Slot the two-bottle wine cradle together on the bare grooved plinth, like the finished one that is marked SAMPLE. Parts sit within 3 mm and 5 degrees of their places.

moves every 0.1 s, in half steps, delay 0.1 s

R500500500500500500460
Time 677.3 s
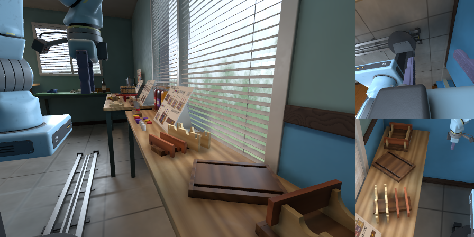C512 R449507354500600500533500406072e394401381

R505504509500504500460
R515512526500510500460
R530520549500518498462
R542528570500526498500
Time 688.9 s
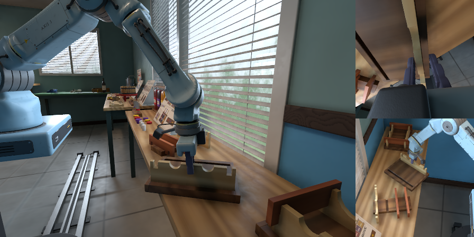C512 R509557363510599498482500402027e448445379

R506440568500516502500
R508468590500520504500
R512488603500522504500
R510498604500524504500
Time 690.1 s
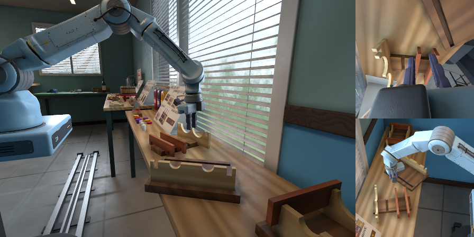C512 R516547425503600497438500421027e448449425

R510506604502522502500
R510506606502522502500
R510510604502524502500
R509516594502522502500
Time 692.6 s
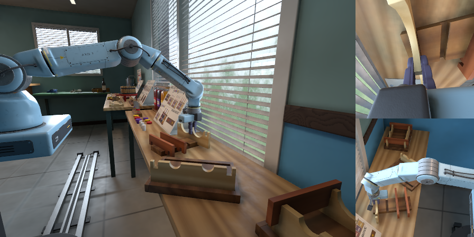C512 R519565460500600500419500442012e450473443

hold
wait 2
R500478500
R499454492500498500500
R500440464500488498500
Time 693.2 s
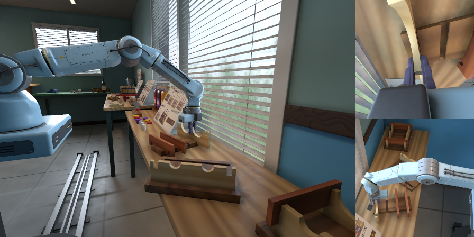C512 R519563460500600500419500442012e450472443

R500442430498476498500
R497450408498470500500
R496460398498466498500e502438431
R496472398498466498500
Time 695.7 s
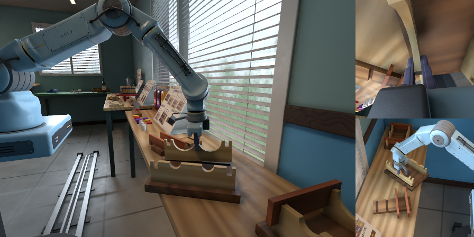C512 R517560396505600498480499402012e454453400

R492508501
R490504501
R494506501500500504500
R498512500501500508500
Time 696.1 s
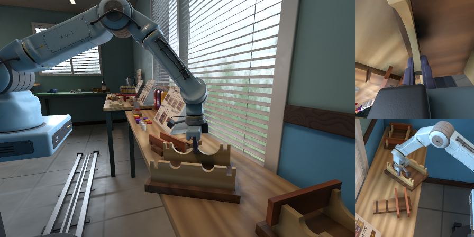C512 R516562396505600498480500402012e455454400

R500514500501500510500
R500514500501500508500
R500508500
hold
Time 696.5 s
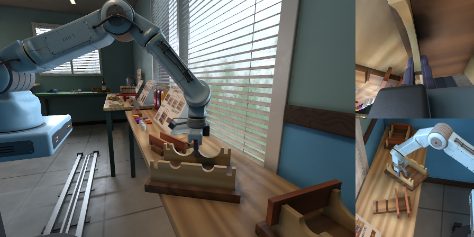C512 R516564396500600499480499402012e456457400

hold
R498508500500500502516
hold
R500506500
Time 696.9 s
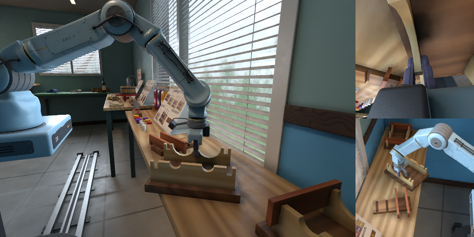C512 R516565396499600500480499402017e456458399

hold
R500496502
R500490504
R501476506
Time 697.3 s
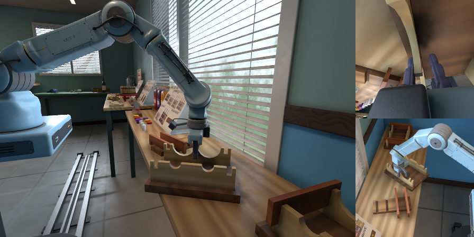C512 R516565396499600500480499402028e457458399

R500460504
R498438504500502500500
R497414508500504500500
R487412526500512500500
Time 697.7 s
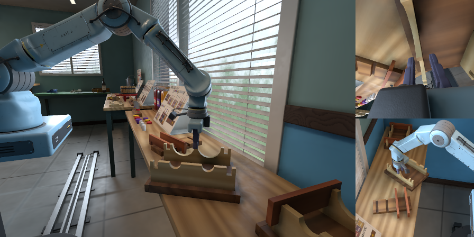C512 R516554397499600500479499402028e454452400

R474426551500522500500
R464460575500530500500
R461496583500534500500
R458520587500536500500
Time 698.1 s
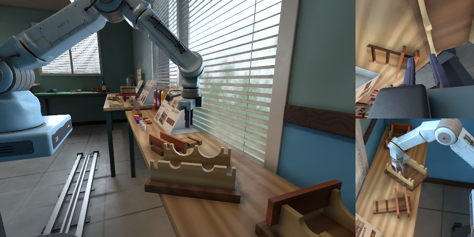C512 R509542412500600500458500409028e445440412

R456530590500538500500
R456532590500538500500
R460534585500538500500
R458538586500536500500
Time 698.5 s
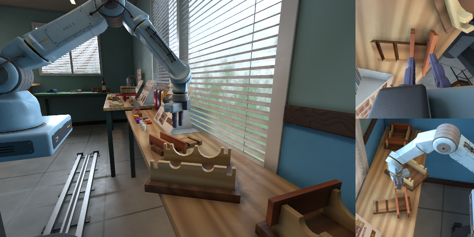C512 R500549432500600500434500425028e442440427

R459542583500536500500
R466544568500530500500
R481538543500516500500
R490528517500508500500
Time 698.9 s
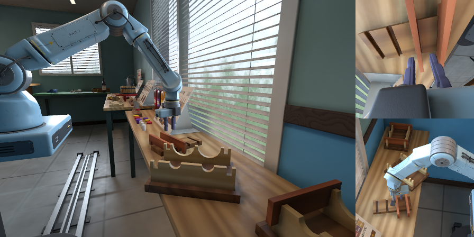C512 R493558446500600500420500440028e439445439

R497514506
hold
R500502500
hold
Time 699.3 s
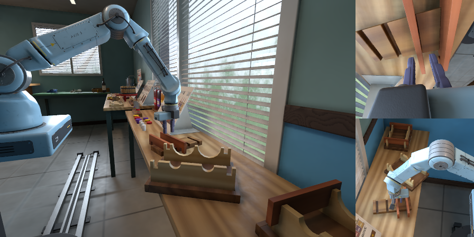C512 R493560447500600500419500442028e440446440

hold
hold
R500514500
R500530500
R500542500
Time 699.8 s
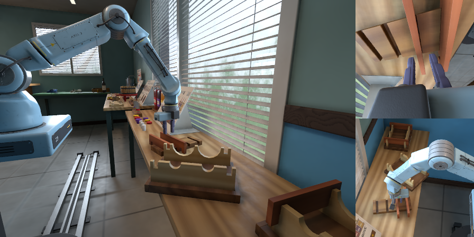C512 R493561447500600500419500441028e440447440

R500542500
R496534498
R496522496
R496512496
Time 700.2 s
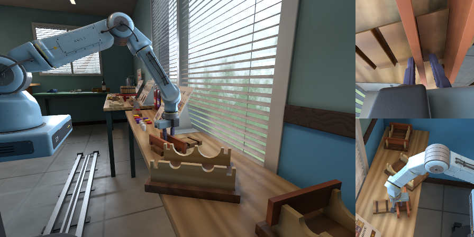C512 R492569447500600500419500441028e443453441

hold
hold
R500498498500500500472
hold
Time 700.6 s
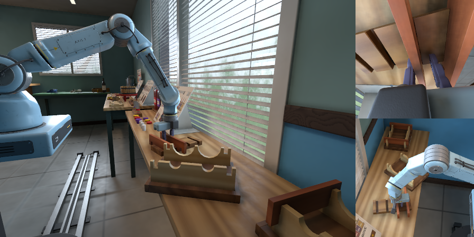C512 R492571446500600500419500441027e444453441

hold
hold
hold
hold
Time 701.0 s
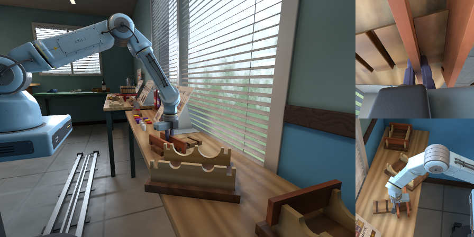C512 R492571446500600500419500441011e444453441

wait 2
R500480500
R502456500
R509430489500504500500
R517418474500508500500
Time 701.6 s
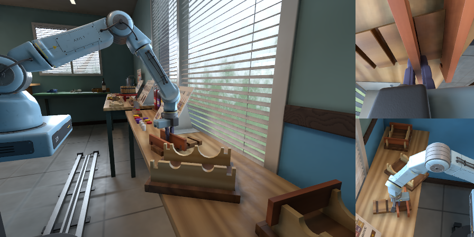C512 R492566446501600500419500441011e442450440

R533424452500516500500
R547442434500524500500
R555466423500528502500
R559478417500528500500
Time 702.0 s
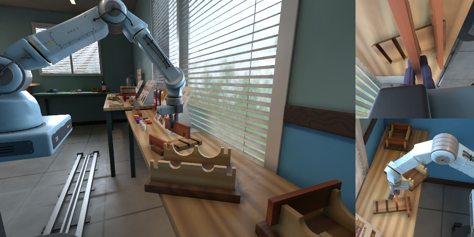C512 R498551436500600500413500451011e440442434

R562488414500530500500
R561492416500530500500
R560492414500530500500
R560490414500530500500
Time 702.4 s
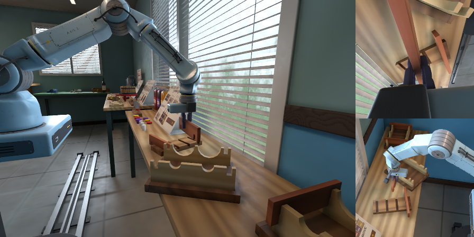C512 R511547418500600500404500472011e447446425

R560490414500530498500
R559492417500530498500
R560492414500530500500
R561494416500530500500
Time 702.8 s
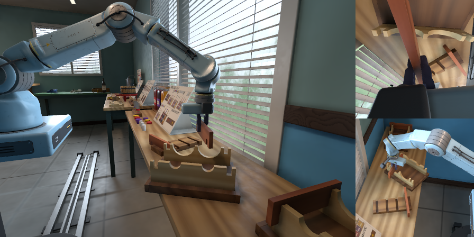C512 R524545399500600500400500495011e454455414

R557500419500528498500
R552506425500526498500
R536516447500518500500
R517526474500508500500
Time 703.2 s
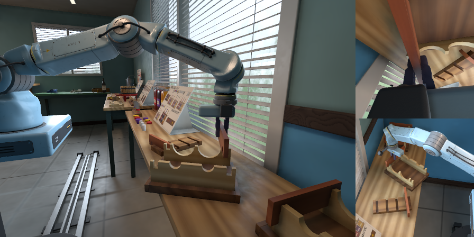C512 R536544381500600500401500517011e461470401

R507522493
R504510498
R500504500
hold
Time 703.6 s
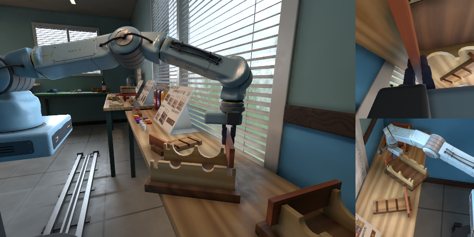C512 R539549378500600500402500520011e462477397

R500500500500502500500
hold
hold
hold
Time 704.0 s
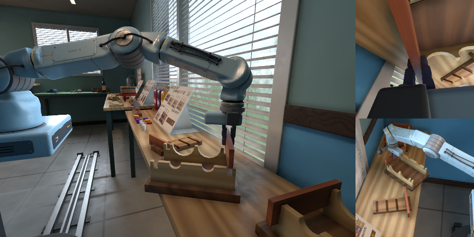C512 R539549378500600500402500521011e462477397

R500506500
R500514500
R500524500
R500528500
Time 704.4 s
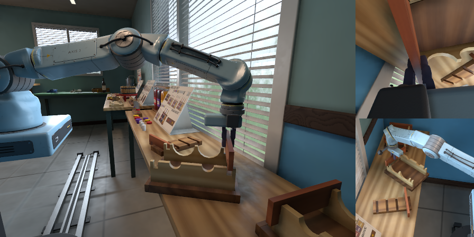C512 R539551378500600500402500521011e463478397

R500526500
R500518500
R500512500
R500510500
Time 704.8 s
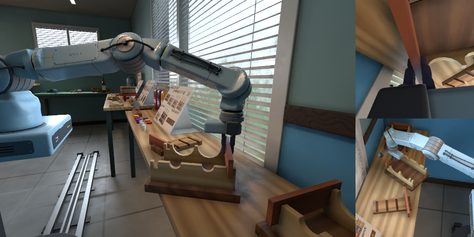C512 R539556378500600500402500521011e463481397

R500510500
R500510498
R502508500
hold
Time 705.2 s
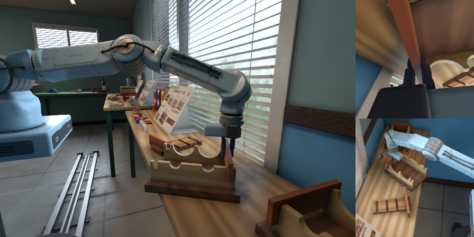C512 R539558377500600500402500521011e463482397

hold
R500508500
R500516500
R500518500
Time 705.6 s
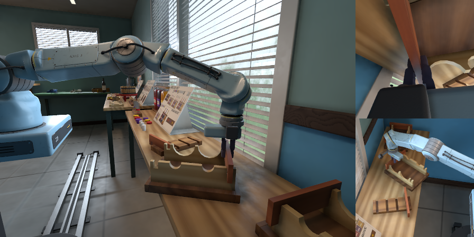C512 R539560377500600500402500521011e463484396

R500514500500500500517
R500510500
hold
hold
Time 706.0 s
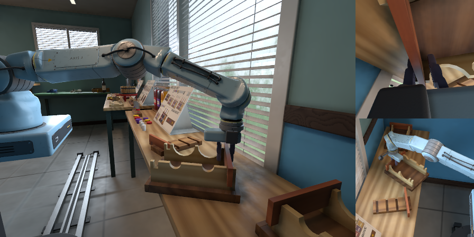C512 R539562377500600500402500521028e464486396

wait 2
R502492500
R504484500
R504468498
R500452500
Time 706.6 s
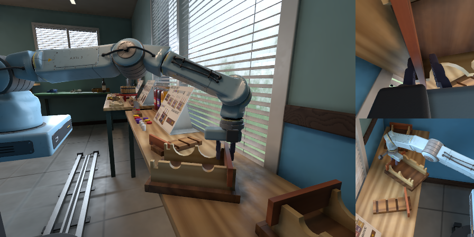C512 R539560377500600500402500521028e463484396

R491426509500496500500
R480412522500492500500
R462428541500484500500
R444458555500478500500
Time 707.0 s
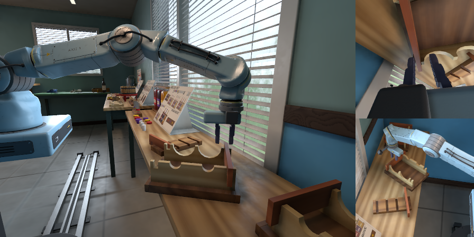C512 R538546379500600500402500518028e461472399

R433482568500474500500
R426498573498472500500
R424510577498470502500
R422514578500468502500
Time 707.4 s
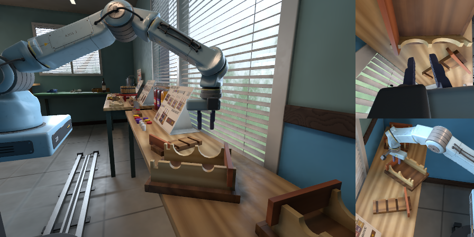C512 R522541396501600499400501496028e451449415

R422516578500468502500
R422516578500468500500
R422516578500468500500
R424516575500470502500
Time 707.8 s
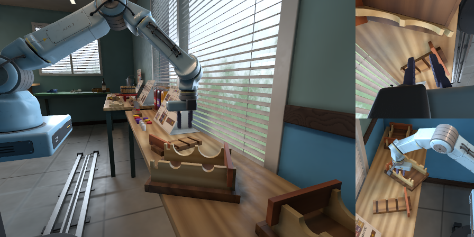C512 R505544413501600500404501472028e442439423

R424518577500470502500
R424520575500470500500
R428530571500472500500
R433544568500474502500
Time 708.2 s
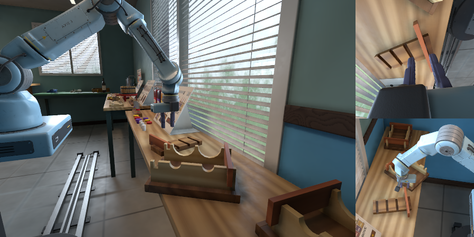C512 R489549429501600500413501451028e436435431

R453550546500480502500
R475546523500490500500
R493530507
R498514502
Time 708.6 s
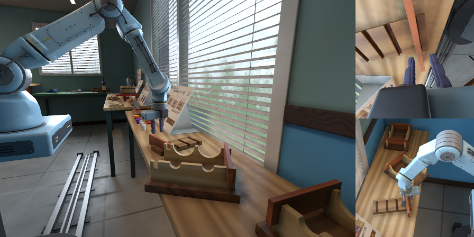C512 R481559438500600500419500441028e437439435

R500504500
hold
hold
R500514500
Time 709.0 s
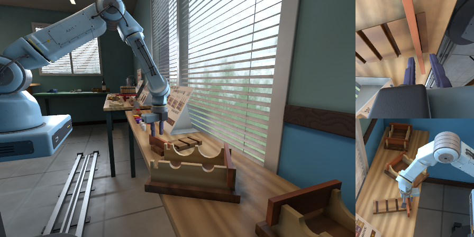C512 R481560438500600500419500441028e437439436

R500530500
R500540500
R498542500
R498534498
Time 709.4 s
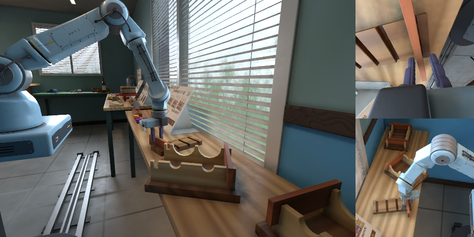C512 R480566438500600500419500441028e440443436

R496522496
R496510496
hold
hold
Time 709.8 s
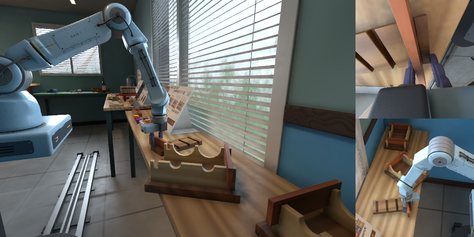C512 R480571437500600500419500442028e442447436

R500500500500500500472
hold
hold
hold
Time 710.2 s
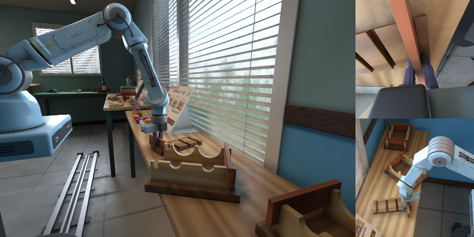C512 R480571437500600500419500442012e442447436

hold
hold
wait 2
R500480500
R500456500
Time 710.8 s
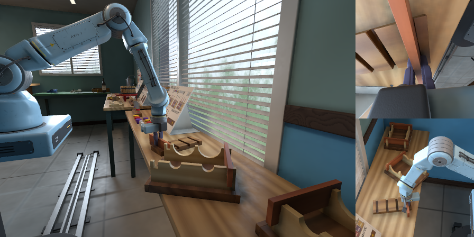C512 R480570437500600500419500442011e442447436

R501430494500502500500
R504414481500508500500
R510412463500518500500
R514426444500528500500
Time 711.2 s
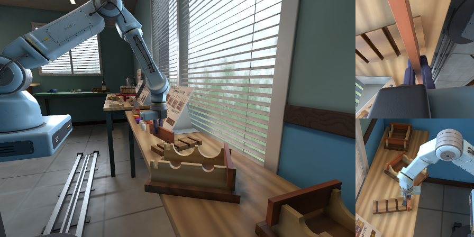C512 R480554435501600500416501445011e436437434

R516448432500532502500e490468463
R516468428500534502500e502482464
R518484427498536500500e510494467
R518494429498536500500e513502470
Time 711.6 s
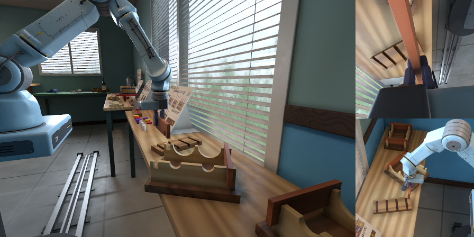C512 R483544420500600500405500467011e433429427

R518496427500534500500e515504470
R517498425500534498500
R517498425500536500500
R518500427500536500500
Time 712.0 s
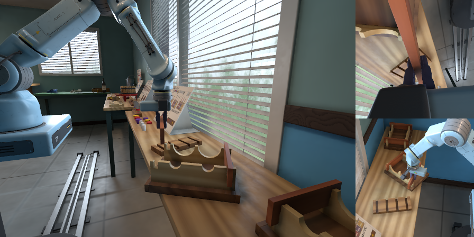C512 R487543404500600500400500494011e436430420

R518506429500534500500
R514512434500532500500
R511520456500522500500
R504526479498510500500
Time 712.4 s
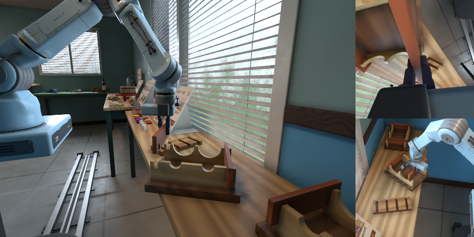C512 R490546388500600500402500520011e441434413

R501520494
hold
R500502498
hold
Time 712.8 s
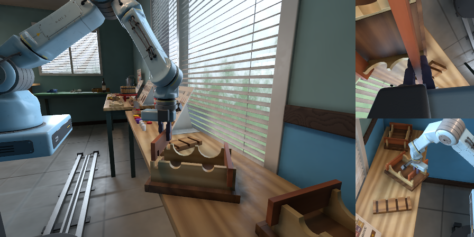C512 R491549388500600499402500521011e443436413

R500500500
hold
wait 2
R500508500
R500516500
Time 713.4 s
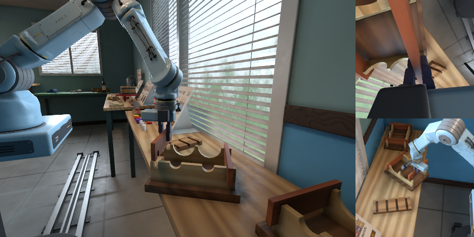C512 R491549388500600499402500521011e443436413

R500524500
R500528500
R500526500
R500518500
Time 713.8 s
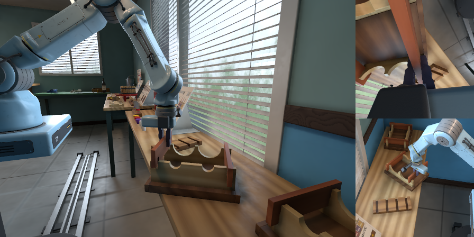C512 R491555388500600499402500521011e446440412

R500512500
R500510500
R500508500
R500508500
